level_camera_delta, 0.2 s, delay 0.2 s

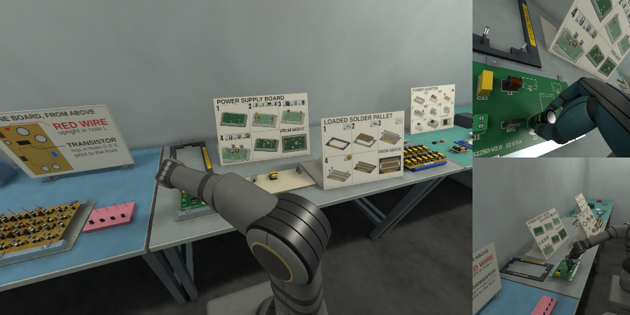R -122 470 404, 1 100 -2, 50 1 87, 9, tips 13 23 104, 13 53 105, 6 37 55. Base. Camera 528, 0 59 80, 100 0 0

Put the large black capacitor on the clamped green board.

R499500499500500500491t500507498i501493498m500500501 B500500500
